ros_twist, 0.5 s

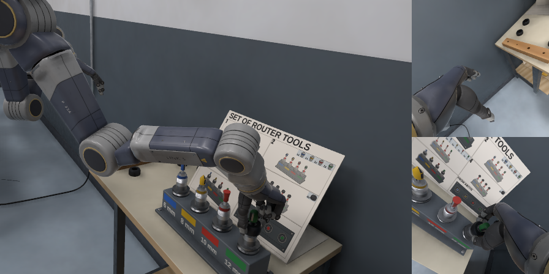R 438 -565 133, 0 0 -100, 99 11 0, 35, tips 15 21 124, 24 71 125, 6 71 125, -10 40 61, -21 39 55. L 383 339 219, 0 0 -100, -98 19 0, 96, tips 15 12 123, 21 -106 124, 4 -106 125, -13 -107 122, -28 -104 102. Base. Camera -28 -929 529, 61 72 -34, 78 -61 11

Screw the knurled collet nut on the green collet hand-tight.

right_twist: {linear: {x: -0.001, y: 0.001, z: -0.001}, angular: {x: -0.01, y: 0.01, z: -2.06}}
right_gripper: {position: 0.020}
right_thumb: {thumb_x: 0.000, thumb_y: 0.000, thumb_z: 0.000}
right_index: {index_x: 0.000, index_y: 0.000, index_z: 0.000}
right_middle: {middle_x: 0.000, middle_y: 0.000, middle_z: 0.000}
right_ring: {ring_x: 0.000, ring_y: 0.002, ring_z: -0.007}
right_little: {little_x: -0.002, little_y: 0.002, little_z: -0.006}
left_twist: {linear: {x: 0.001, y: 0.001, z: 0.000}, angular: {x: 0.00, y: 0.00, z: 0.00}}
left_gripper: {position: 0.096}
left_thumb: {thumb_x: 0.000, thumb_y: 0.000, thumb_z: 0.000}
left_index: {index_x: 0.000, index_y: 0.000, index_z: 0.000}
left_middle: {middle_x: 0.000, middle_y: 0.000, middle_z: 0.000}
left_ring: {ring_x: 0.000, ring_y: 0.000, ring_z: 0.000}
left_little: {little_x: 0.000, little_y: 0.000, little_z: 0.000}
cmd_vel: {linear: {x: 0.000, y: 0.000}, angular: {z: 0.000}}
